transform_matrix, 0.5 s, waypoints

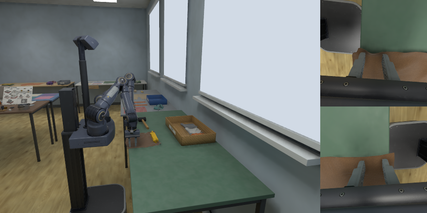R 316 -185 21, 0 1 -100, -100 -1 0, 34. L 314 72 21, 0 0 -100, 100 1 0, 33. Base. Camera 260 -1587 688, 19 95 -25, 98 -19 0
right matrix: 0.008 -1.000 -0.003 0.316 -1.000 -0.009 0.006 -0.185 -0.006 0.003 -1.000 0.021; gripper: 0.034
left matrix: -0.013 1.000 -0.004 0.314 1.000 0.013 0.003 0.072 0.003 -0.004 -1.000 0.021; gripper: 0.033
base: 0.000 0.000 0.000

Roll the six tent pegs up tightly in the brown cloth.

right matrix: 0.010 -1.000 0.004 0.316 -1.000 -0.010 -0.001 -0.185 0.001 -0.004 -1.000 0.015
left matrix: -0.007 1.000 0.000 0.315 1.000 0.007 -0.002 0.071 -0.002 0.000 -1.000 0.015
